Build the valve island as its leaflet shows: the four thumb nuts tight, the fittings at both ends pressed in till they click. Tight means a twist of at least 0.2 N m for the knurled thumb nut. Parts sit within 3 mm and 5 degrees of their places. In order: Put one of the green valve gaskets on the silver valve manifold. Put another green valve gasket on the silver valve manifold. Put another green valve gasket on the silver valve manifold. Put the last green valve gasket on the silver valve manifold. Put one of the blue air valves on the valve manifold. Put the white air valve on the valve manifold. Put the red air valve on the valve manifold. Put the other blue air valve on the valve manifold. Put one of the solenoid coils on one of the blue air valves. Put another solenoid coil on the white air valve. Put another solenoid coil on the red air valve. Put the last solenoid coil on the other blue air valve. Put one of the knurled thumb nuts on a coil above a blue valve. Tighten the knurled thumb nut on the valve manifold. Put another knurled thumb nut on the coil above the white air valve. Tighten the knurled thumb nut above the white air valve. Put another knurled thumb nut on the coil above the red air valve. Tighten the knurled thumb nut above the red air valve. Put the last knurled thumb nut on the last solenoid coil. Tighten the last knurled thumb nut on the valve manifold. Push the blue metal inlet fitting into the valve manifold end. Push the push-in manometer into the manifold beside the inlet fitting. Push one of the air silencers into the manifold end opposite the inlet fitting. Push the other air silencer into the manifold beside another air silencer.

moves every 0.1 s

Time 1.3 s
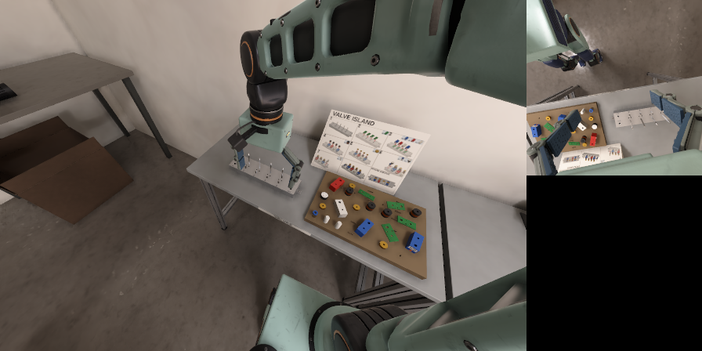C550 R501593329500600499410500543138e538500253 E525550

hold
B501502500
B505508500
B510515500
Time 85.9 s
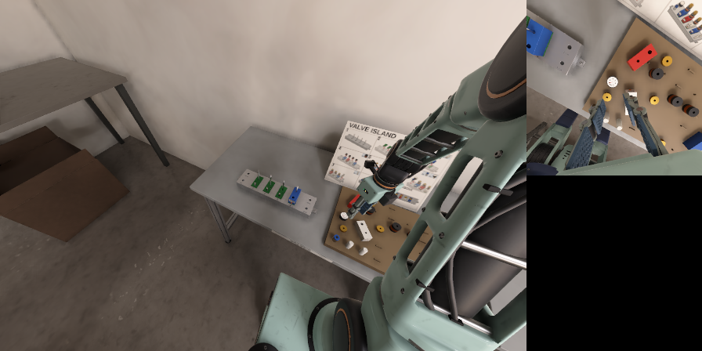C550 R588646328499600500597501525041e554508282 E524550

R533521479499526499500
R525522484500513499500
R517518489
R510513494500501500500
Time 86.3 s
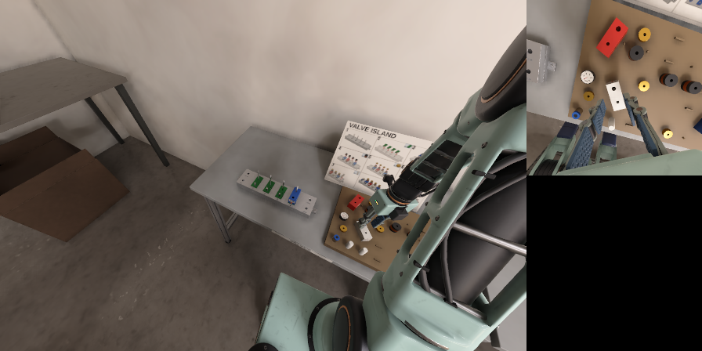C550 R598655322500600500600500507041e560512287 E524550

R504507498
R501502500
hold
hold
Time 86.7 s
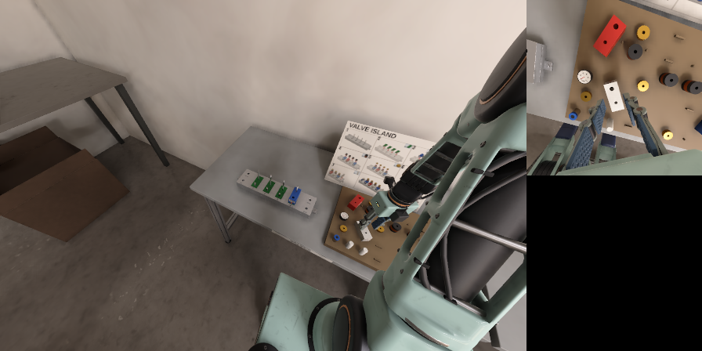C550 R599656322500600500600501506041e562513288 E524550

hold
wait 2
R500507500
R500515500
R501519500
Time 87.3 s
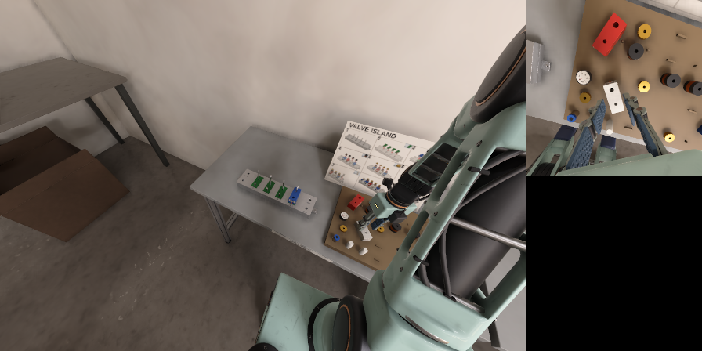C550 R599659322499600500600501506041e563515291 E524550

R501519500
R500517500
R500512500
R500506500
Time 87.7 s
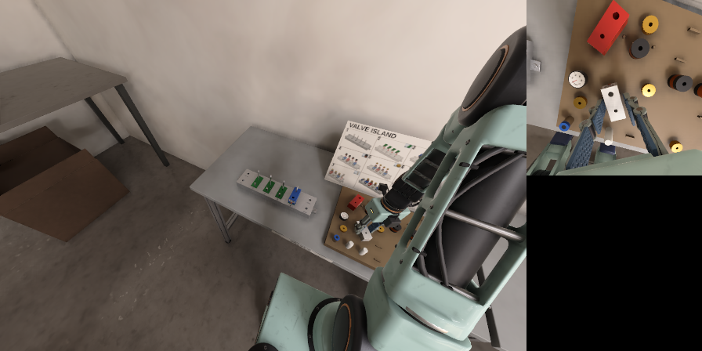C550 R599666321499600500600501507041e566519295 E524550

hold
hold
R499500500500500500480
hold
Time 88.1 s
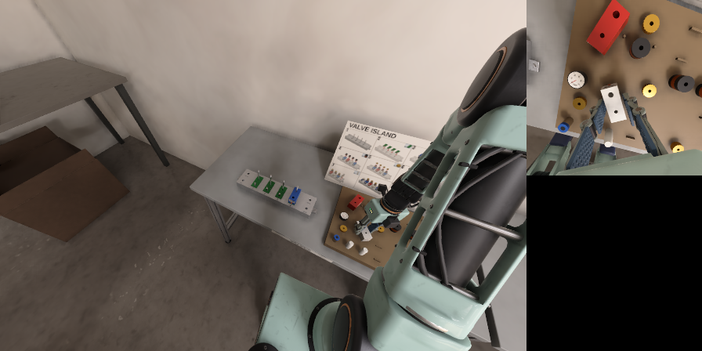C550 R599666322500600500600500507035e567519295 E524550

hold
hold
hold
hold
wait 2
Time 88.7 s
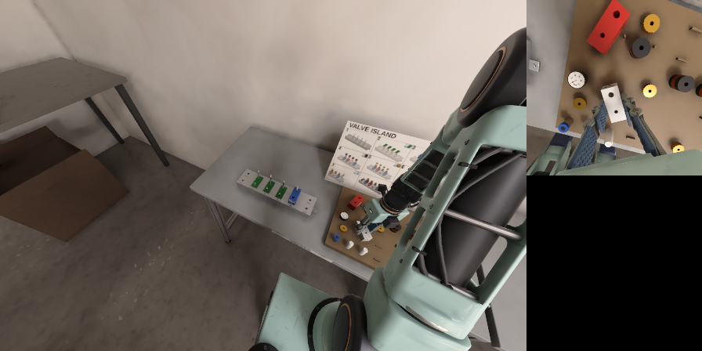C550 R599666322500600500600500507031e567519295 E524550

R500490500
R500477500
R499462501500498499500
R496453502500496500500
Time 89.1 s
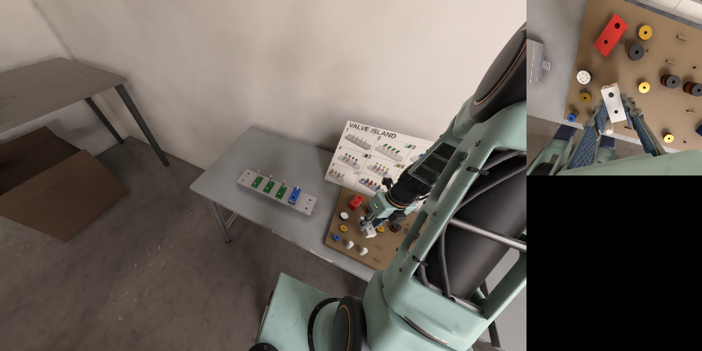C550 R598655322500600500600500509031e562514290 E524550

R490454505499491500500
R485462509499485500500
R482477512499482500500
R480491512500481500500
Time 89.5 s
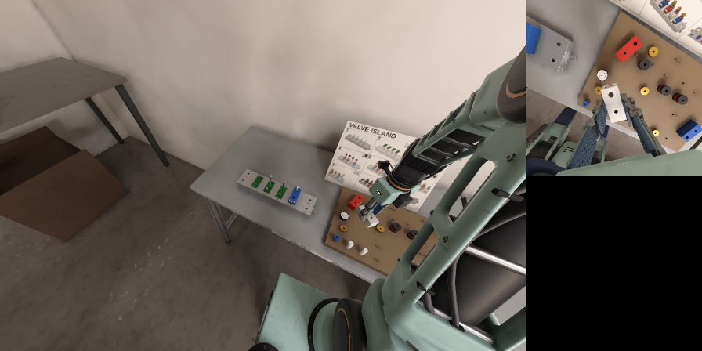C550 R592641326500600499595500530031e554507279 E524550

R480498512500481500500
R479499513500481501500
R479500513500481501500
R480500512500481500500e500500500
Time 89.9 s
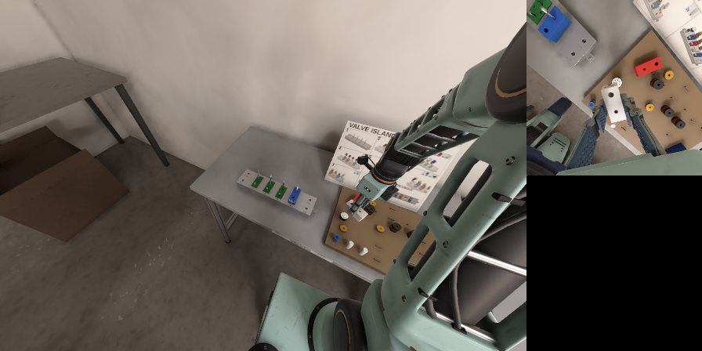C550 R583641331500600499583500556031e552507280 E524550

R480500512501481500500
R480499512501481500500
R480500512500481501500
R480500513500481501500
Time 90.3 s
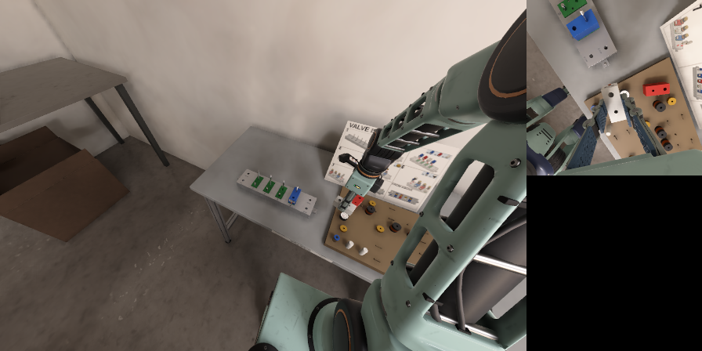C550 R574641336500600500564500577031e551507280 E524550

R480500513500481500500
R480499512500481500500
R480499512500482500500
R480500512501481500500
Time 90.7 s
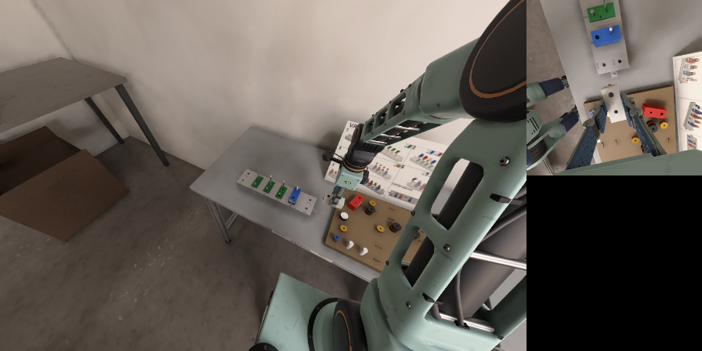C550 R566641342500600500539500592031e550508282 E524550

R480500512501481500500
R480500512500481501500
R480499512500481501500
R480500512500481500500
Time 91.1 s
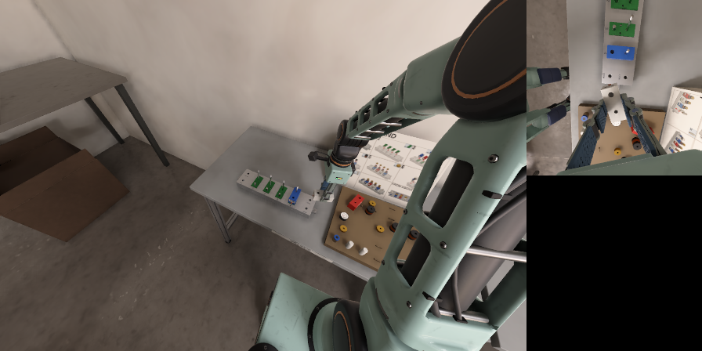C550 R557641347500600500511500599031e548509284 E524550

R479500512500481500500
R480499513500482500500
R480499512500482500500
R480500512500481500500
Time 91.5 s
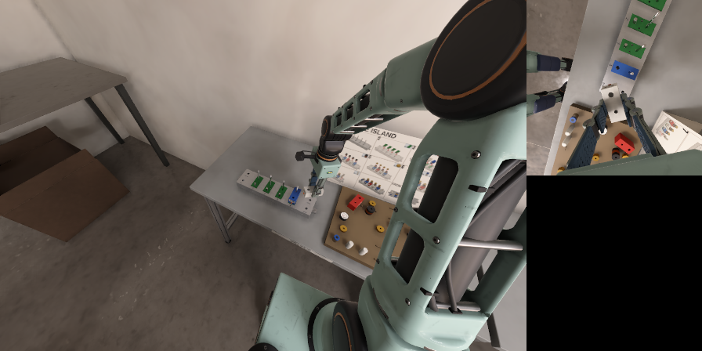C550 R549641352500600500487500599031e547511288 E524550

R479500512500481500500
R480500512501481501500
R481500512501481501500
R481499512500481500500
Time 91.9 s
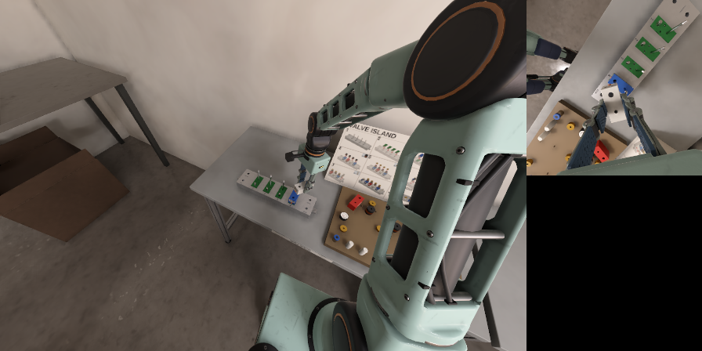C550 R539641358499600500455500589031e546513291 E524550

R480499512500481500500
R480500512500482500500
R480500512500482500500
R479500512500481500500
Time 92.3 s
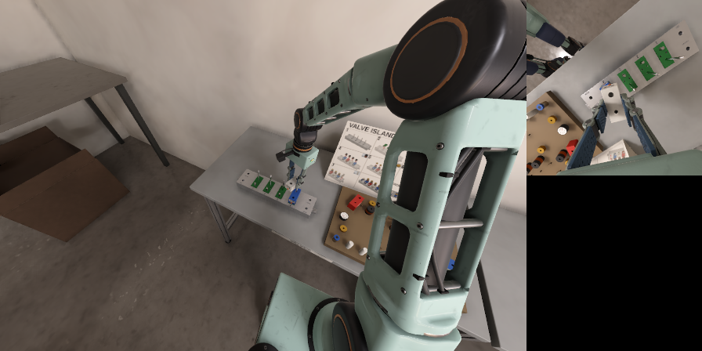C550 R531641363500600499432500573031e544515296 E524550

R480499512500481500500
R481500512500482500500
R483501511501484500500
R485502508501487501500
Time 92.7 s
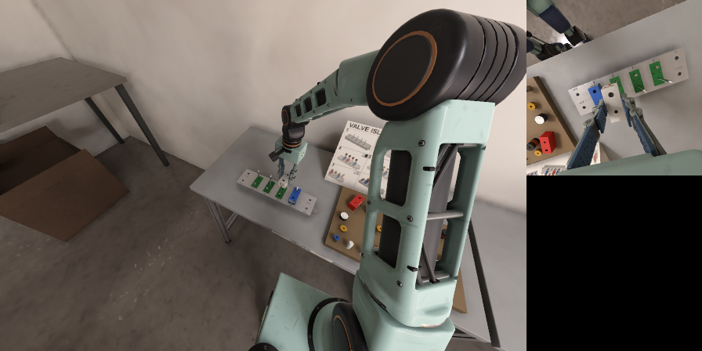C550 R523641368500600499415500553031e543518300 E524550

R491505505500491500500
R496508503500496500500
R499507501
hold
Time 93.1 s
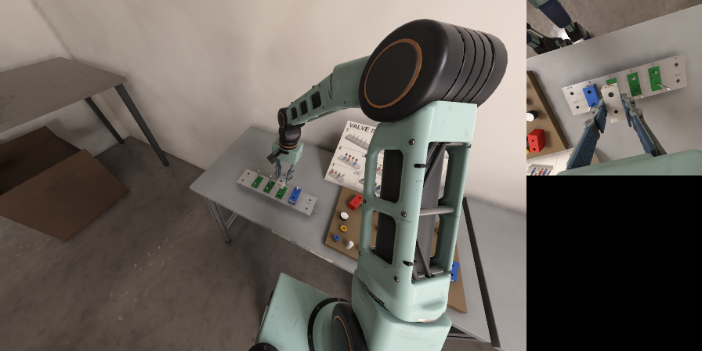C550 R521644369500600499412500548031e542520302 E524550

R500499500500500500500
R500499500
hold
hold
hold
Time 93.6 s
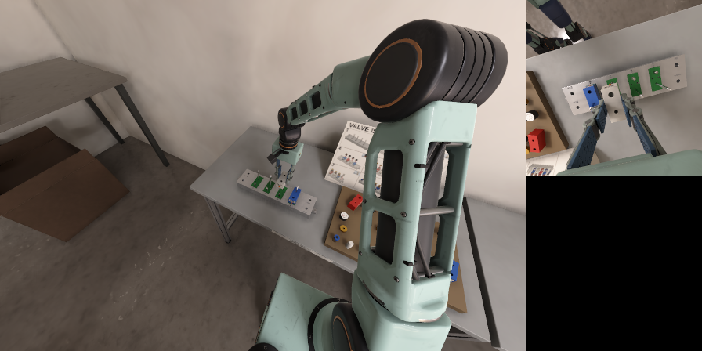C550 R521644369500600499412500548031e542520303 E524550

R500503500
R500507500
R500508500
R500506500
